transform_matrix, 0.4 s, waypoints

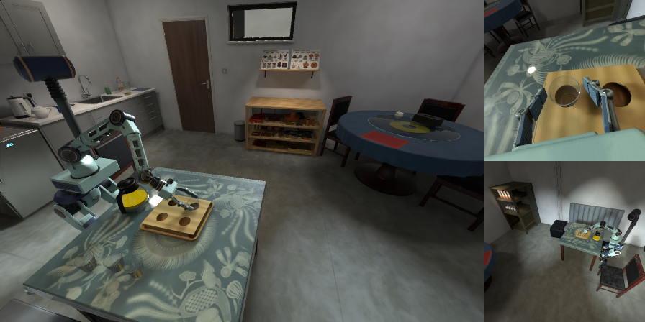R 736 -7 842, 78 16 -61, 20 -98 0, 88. Base. Camera 1188 -682 1579, -20 83 -52, 97 23 -1
matrix: 0.596 0.202 0.777 0.736 0.124 -0.979 0.160 -0.007 0.793 0.001 -0.609 0.842; gripper: 0.088
base: 0.000 0.000 0.000

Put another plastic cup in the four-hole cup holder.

matrix: 0.597 0.209 0.775 0.712 0.129 -0.978 0.164 -0.033 0.792 0.003 -0.611 0.882; gripper: 0.087
